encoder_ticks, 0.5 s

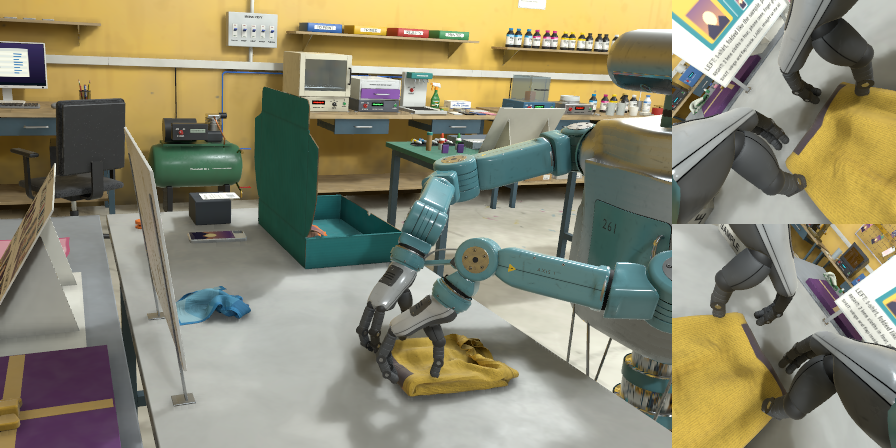R joints 84 13 -87 67 57 -59 42, 625 -32 44, -9 -3 -100, 94 32 -10, 52, tips 15 13 124, 21 80 126, 4 80 126. L joints 74 18 -67 68 49 -66 27, 635 87 44, -10 3 -99, -93 34 10, 52, tips 15 -13 124, 21 -80 125, 4 -80 125. Torso joints 278. Base. Camera 1131 968 568, -35 -90 -27, -94 35 5
3008,2197,1053,2808,2698,1376,2526,52,15,13,124,21,80,126,4,80,126,2888,2253,1283,2827,2609,1299,2358,52,15,-13,124,21,-80,125,4,-80,125,278,0,0,2048

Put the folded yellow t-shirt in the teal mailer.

2984,2188,1048,2784,2681,1401,2523,52,15,13,124,21,80,126,4,80,126,2868,2245,1278,2805,2596,1327,2352,52,15,-13,124,21,-81,125,4,-80,125,278,0,0,2048
